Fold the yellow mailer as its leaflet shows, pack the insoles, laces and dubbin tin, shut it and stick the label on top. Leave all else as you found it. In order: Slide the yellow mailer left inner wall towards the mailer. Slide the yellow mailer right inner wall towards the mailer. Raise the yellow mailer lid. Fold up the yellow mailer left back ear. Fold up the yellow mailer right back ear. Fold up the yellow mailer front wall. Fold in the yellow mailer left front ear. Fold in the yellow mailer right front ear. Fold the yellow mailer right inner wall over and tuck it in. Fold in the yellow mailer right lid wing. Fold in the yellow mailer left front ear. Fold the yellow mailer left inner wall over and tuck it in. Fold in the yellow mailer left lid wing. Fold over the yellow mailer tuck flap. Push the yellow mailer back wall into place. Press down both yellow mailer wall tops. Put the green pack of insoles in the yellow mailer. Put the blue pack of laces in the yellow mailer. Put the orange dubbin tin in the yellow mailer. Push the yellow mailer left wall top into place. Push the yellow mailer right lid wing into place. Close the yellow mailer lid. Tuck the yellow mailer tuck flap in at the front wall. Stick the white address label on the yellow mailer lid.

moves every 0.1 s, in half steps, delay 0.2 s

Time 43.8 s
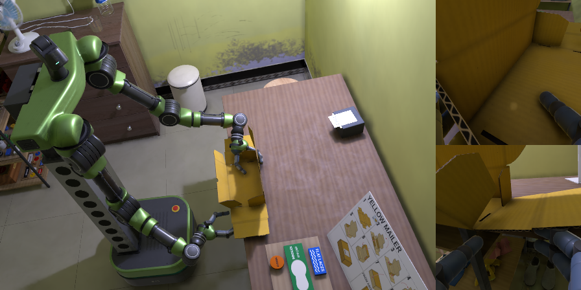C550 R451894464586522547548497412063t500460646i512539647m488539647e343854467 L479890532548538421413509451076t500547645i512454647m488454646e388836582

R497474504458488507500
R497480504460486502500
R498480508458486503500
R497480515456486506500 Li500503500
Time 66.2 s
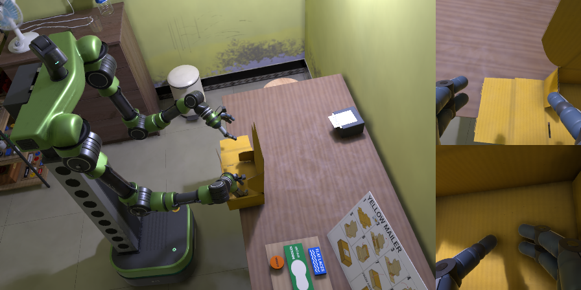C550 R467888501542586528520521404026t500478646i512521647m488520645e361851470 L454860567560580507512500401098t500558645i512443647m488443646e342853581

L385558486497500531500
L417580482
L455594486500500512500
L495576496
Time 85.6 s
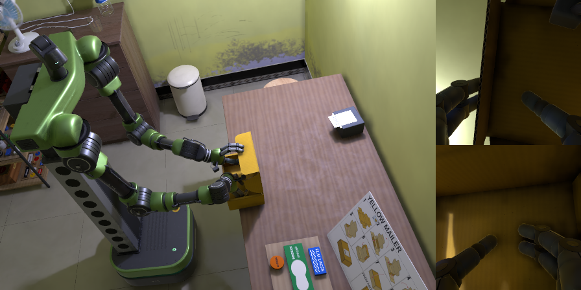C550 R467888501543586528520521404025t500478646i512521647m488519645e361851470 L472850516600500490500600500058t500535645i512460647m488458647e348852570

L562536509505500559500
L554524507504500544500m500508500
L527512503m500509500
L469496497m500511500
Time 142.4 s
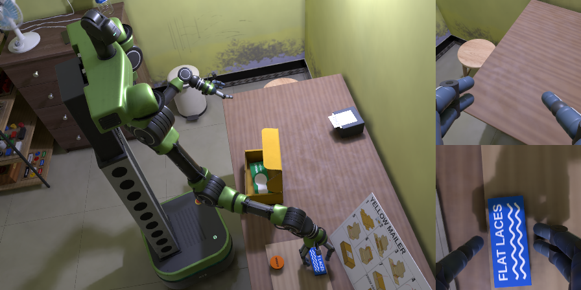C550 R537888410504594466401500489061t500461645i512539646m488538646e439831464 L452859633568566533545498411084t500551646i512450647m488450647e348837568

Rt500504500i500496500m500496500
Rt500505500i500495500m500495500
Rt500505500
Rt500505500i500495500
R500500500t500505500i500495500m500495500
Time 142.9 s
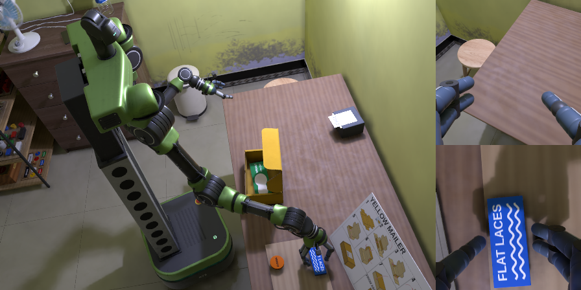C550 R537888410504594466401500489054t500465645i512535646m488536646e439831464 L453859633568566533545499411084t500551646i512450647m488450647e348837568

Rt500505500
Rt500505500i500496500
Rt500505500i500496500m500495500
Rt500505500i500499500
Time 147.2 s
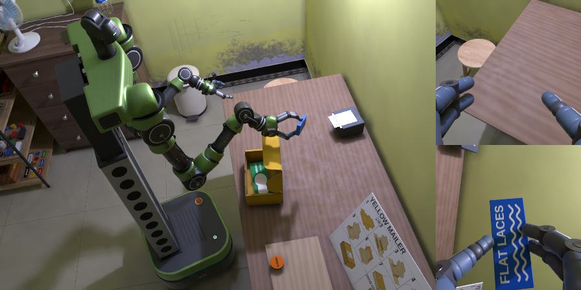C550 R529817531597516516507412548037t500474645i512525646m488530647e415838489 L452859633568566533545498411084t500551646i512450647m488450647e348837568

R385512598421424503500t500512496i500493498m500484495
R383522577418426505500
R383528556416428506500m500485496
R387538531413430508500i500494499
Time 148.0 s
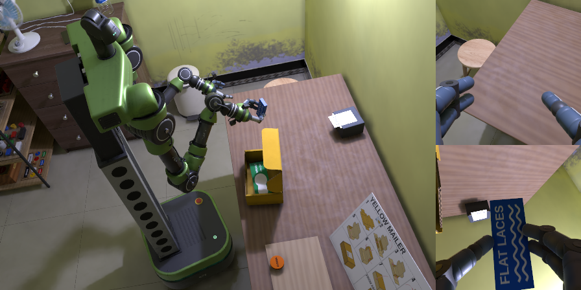C550 R490826557558563551444486582037t500474645i512525646m488530646e408839486 L452859633568566533545498411084t500551646i512450647m488450647e348837568

R442572409408440519500t500508498i500498499m500488497
R456574387409444521500i500497499
R467574372411448525500t500511497i500496499m500486496
R477572360416452526500t500512497i500495499m500485496
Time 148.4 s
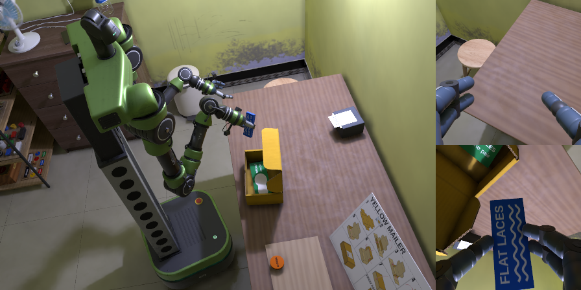C550 R477841542533592520415519549037t500474645i512525646m488530646e403839479 L453859633568566533545498411084t500551646i512450647m488450647e349837568

R482568357422456528500t500513497i500494499
R492566362431460527500
R507566377440468529500
R538574417462478526500
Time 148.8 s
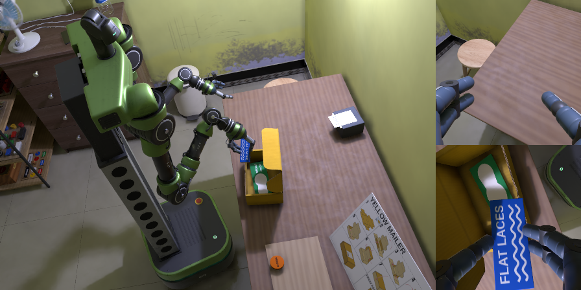C550 R474852520518597485404521518037t500474645i512525646m488530646e395838471 L453859633568566533545498411084t500551646i512450647m488450647e349837568

R568582458481490524500
R584588487496496521500
R581592498501500518500
R557590500501500511500
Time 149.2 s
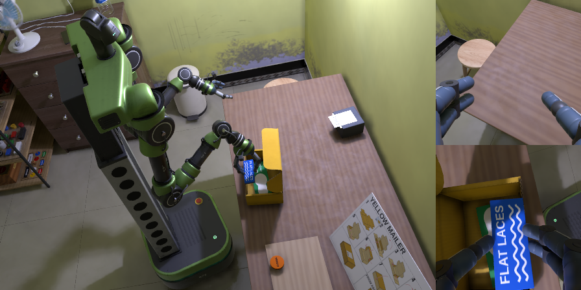C550 R483867505504594465400505502037t500474645i512525646m488530646e397839475 L452859633568566533545498411084t500551646i512450647m488450647e348837568

R531586501
R510570501
R501550502
R500528500
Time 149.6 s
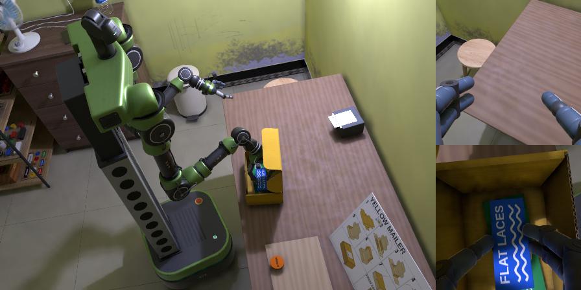C550 R490881505499594465400499502037t500474645i512525646m488530646e401839479 L453859633568566533545498411084t500551646i512450647m488450647e348837568

Rt500508498i500498500m500488497
Rt500509498i500497500m500487497
Rt500511497i500495500m500486496
Rt500513496m500485495
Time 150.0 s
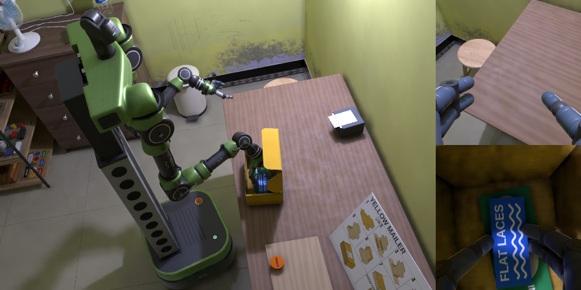C550 R490885505499594465400500502037t500474645i512525645m488530646e401839479 L452859633568566533545498411084t500551646i512450647m488450647e348837568

Rt500510497i500496500m500488497
R499502498t500503499i500499500m500496499
R499500498t500499500i500501500m500501500
R499498498t500498500i500502500m500502500
R499492498t500497500i500504500m500503500
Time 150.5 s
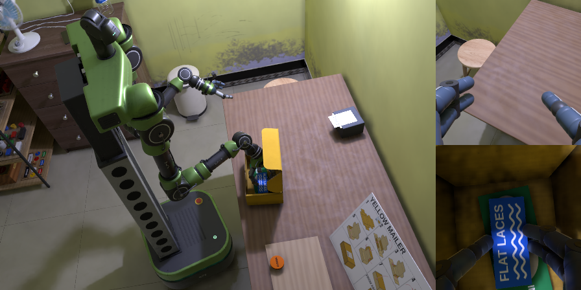C550 R490885505499594465400500502039t500472645i512526645m488531646e401839479 L452859633568566533545498411084t500551646i512450647m488450647e348837568

R497468499t500496500i500505501m500504500
R491440500t500487500i500514501m500512500
R473412501500500496500t500485500i500515501m500512500
R448398501499500489500i500512501m500508500
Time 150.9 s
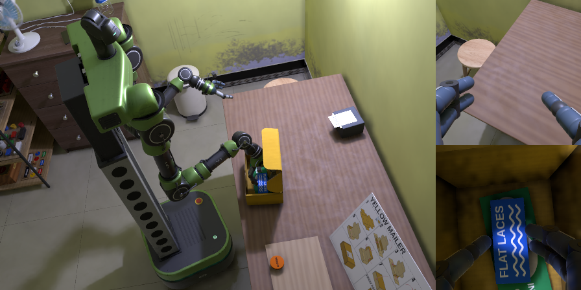C550 R490881505499594466400500502050t500467645i512532646m488536646e401839478 L453859633568566533545498411084t500551646i512450647m488450647e349837568

R420394501499500482500
R403398495499506478500
R419422458505532476500
R452450414509564475500i500501500
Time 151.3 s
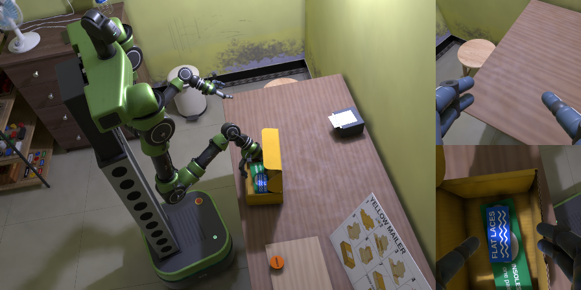C550 R479863506508594466400509502071t500455645i512543646m488544646e394838472 L453859633568566533545498411084t500551646i512450647m488450647e348837568

R495474377509590472500
R522488359504600470500
R541494349496602468500
R548496345491600468500
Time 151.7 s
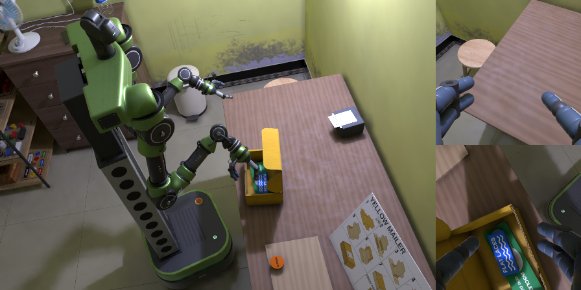C550 R476856485508594467418525552072t500455645i512544646m488544646e387837470 L452859633568566533545498411084t500551646i512450647m488450647e348837568

R551496341491596468500
R546500339495594466500
R537510337506592462500
R527520336518592458500
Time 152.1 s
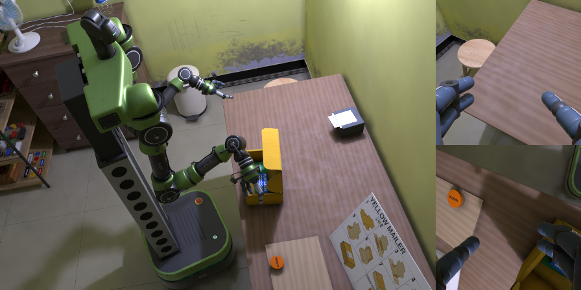C550 R483856461504592461459537583072t500455645i512544646m488544646e394839478 L452859633568566533545498411084t500551646i512450647m488450647e349837568

R521532341531590453500
R521542349539588451500
R530556357540584457500
R540566366540578469500
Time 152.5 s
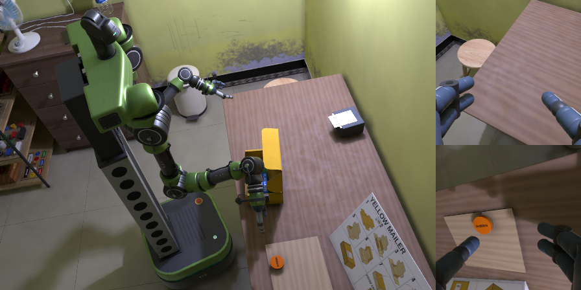C550 R488861434510596473517525595072t500455645i512544646m488544646e405839481 L453859633568566533545498411084t500551646i512450647m488450647e349837568

R542564387532562484500
R537552415523542496500
R523530451513522502500
hold
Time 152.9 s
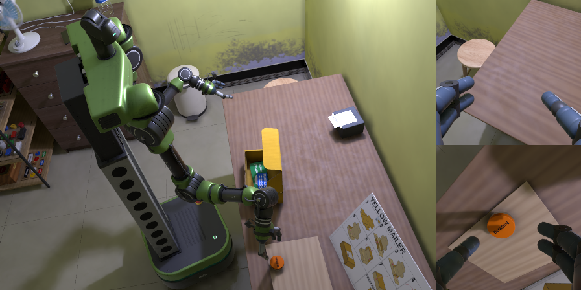C550 R496873413515598490556500583072t500455645i512544646m488544646e421837472 L453859633568566533545499411084t500551646i512450647m488450647e349837568

hold
R497498499
hold
R499504498
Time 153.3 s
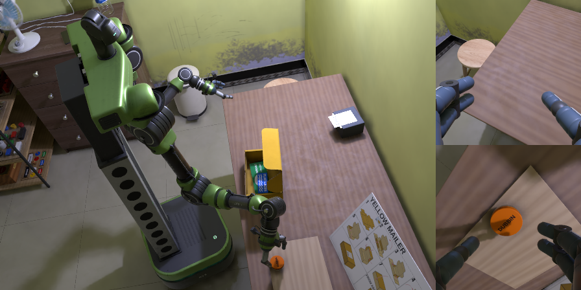C550 R497874412514599490558500582072t500455645i512544646m488544646e424836470 L453859633568566533545498411084t500551646i512450647m488450647e348837568

R496522497
R495544496
R494554494
R499552494
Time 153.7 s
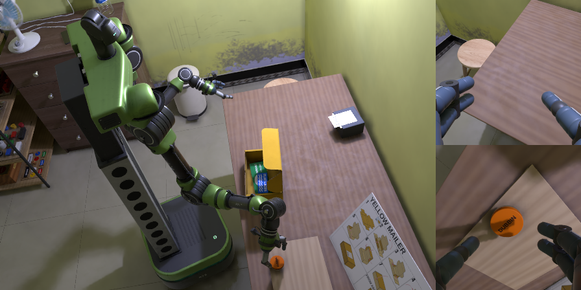C550 R497878411514599490558500582072t500455645i512544646m488544646e424837470 L453859633568566533545499411084t500551646i512450647m488450647e348837568

R503548496
R505544497
R503530498
hold
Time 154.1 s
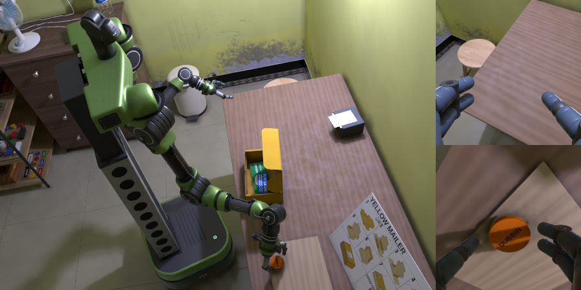C550 R497887410514599490558500582072t500455645i512544646m488544646e423837470 L453859633568566533545499411084t500551646i512450647m488450647e348837568

hold
hold
Rt500505500i500496500m500496500
Ri500495500m500495500
Rt500505500i500495500m500495500
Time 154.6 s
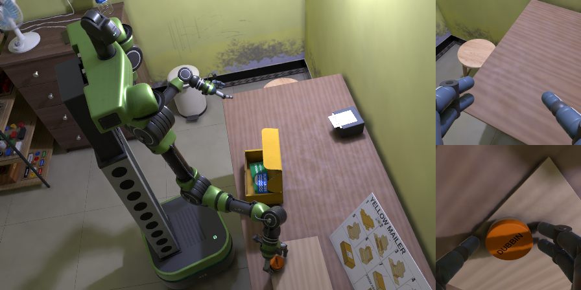C550 R497888410514599490558500582071t500456645i512543646m488543646e424837470 L453859633568566533545499411084t500551646i512450647m488450647e348837568

Rt500505500i500495500m500495500
Rt500505500i500495500m500495500
Rt500505500i500495500m500495500
Rt500505500i500495500m500495500
Rt500505500i500495500m500495500
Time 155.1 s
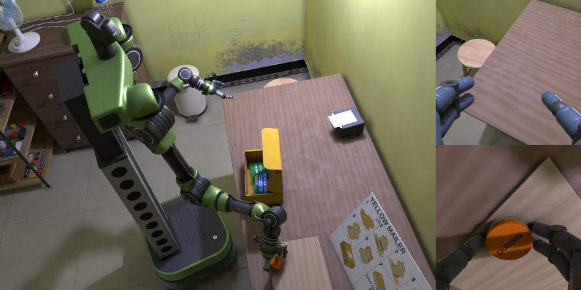C550 R498888410514599490558500582057t500463645i512537646m488536646e424837470 L453859633568566533545499411084t500551646i512450647m488450647e348837568

Rt500505500i500495500m500495500
Rt500502500i500498500m500498500
Rt500508498i500494499m500494499
Rt500514497i500490498m500490498
R498494501t500516496i500488498m500488498
R498470501i500487497m500487497
R495442503498498501500
R478416514499486510500
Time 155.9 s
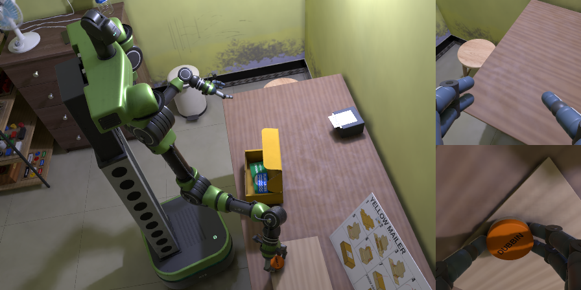C550 R497887410514599490558500582048t500468645i512533646m488533647e424837470 L453859633568566533545499411084t500551646i512450647m488450647e348837568

R456404532498470522500i500487498
R434400558494452538500
R421404583486442549500
R424412611477436554500
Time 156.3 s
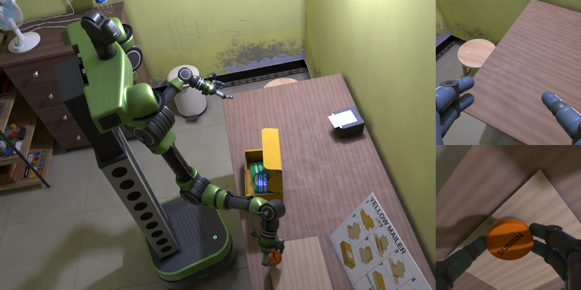C550 R491872415505599490545507589048t500468645i512533646m488532646e421837473 L453859633568566533545499411084t500551646i512450647m488450647e348837568

R435422630470436553500
R452432648463434544500
R464444657461434533500
R472452662466432521500
